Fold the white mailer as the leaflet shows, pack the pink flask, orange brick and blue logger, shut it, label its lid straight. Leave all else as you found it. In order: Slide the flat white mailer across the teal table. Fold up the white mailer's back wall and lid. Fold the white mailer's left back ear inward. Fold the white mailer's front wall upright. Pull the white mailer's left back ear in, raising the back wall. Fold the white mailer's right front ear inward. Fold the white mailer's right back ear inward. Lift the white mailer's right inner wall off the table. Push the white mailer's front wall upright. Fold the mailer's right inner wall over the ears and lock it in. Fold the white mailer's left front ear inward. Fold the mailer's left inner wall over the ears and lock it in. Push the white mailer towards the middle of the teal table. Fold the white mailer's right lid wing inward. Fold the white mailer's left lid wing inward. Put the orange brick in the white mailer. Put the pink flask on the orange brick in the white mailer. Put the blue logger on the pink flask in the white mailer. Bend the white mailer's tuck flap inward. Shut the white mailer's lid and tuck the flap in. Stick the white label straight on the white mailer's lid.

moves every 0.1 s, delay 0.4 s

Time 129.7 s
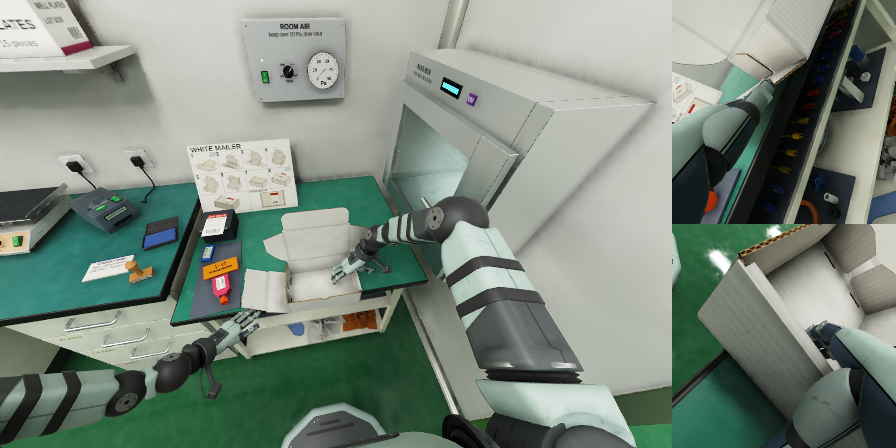C546 R516671351519598504404520481081t513469589i518610590m503611591r490611588e551566316 L432672303510598520457522413025t547413563i523380583m504371586r485380585e377578251

L498505500502500500500i499498497
L491515499502500499500i499498497
L484524498502500499500i499498497
L479532498503500498500i500498496
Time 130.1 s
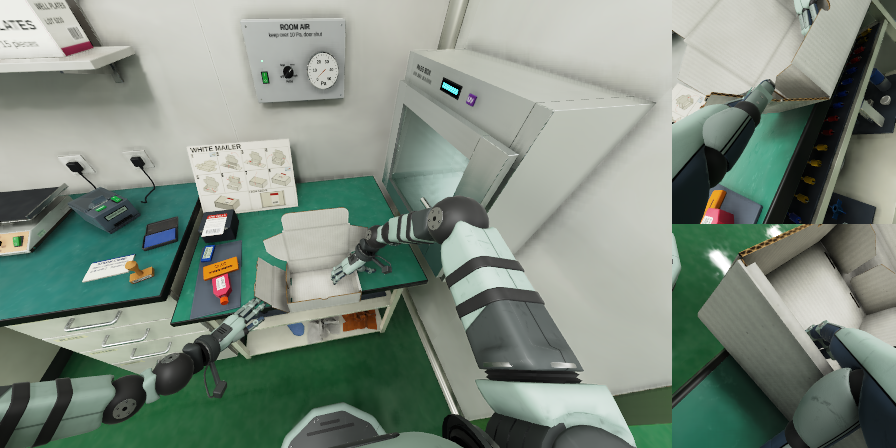C546 R516672351519598504404520481081t513469589i518610590m503611591r490611588e551566316 L438664305514595528458532415024t547413563i523381584m504371586r486382587e376578248

L477538498505500497500i501497495
L481532498505500498500i501497495
L491516498i501498497
L498503500i501499498
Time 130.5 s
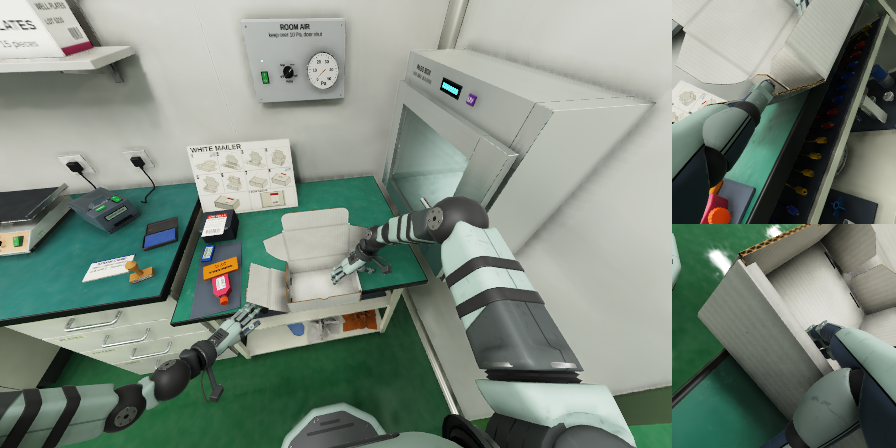C546 R516672351519598504404520481081t513469589i518610590m503611591r490611588e551566316 L433672304515594531458535416024t547413563i521381584m504371586r486381586e377581248

hold
hold
L496501504500500500500
L490501510501501499500
